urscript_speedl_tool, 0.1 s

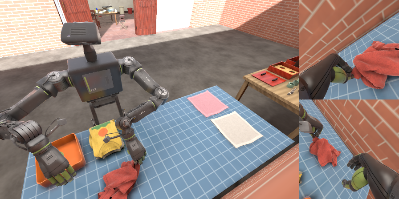R -335 602 217, 1 100 0, 76 0 -65, 45, tips 15 17 124, 21 77 126, 4 77 125, -13 77 121, -28 79 109. L -70 727 307, 6 100 -7, -56 9 82, 0, tips 14 -38 126, 21 -52 126, 4 -52 126, -12 -47 122, -27 -49 109. Base. Camera 1607, 0 68 74, 100 0 0

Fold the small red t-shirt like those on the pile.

speedl(in_tool([0.000, 0.000, 0.000, 0.00, 0.00, 0.00]), a=5) # right
rq_move(136) # right
set_thumb([0.000, 0.000, 0.000]) # right
set_index([0.000, 0.000, 0.000]) # right
set_middle([0.000, 0.000, 0.000]) # right
set_ring([0.000, 0.000, 0.000]) # right
set_little([0.000, 0.000, 0.000]) # right
speedl(in_tool([-0.043, -0.020, -0.131, 0.22, 0.01, 0.20]), a=5) # left
rq_move(254) # left
set_thumb([0.000, 0.000, 0.000]) # left
set_index([0.000, 0.000, 0.000]) # left
set_middle([0.000, 0.000, 0.000]) # left
set_ring([0.000, 0.000, 0.000]) # left
set_little([0.000, 0.000, 0.000]) # left
set_base([0.000, 0.000, 0.00])
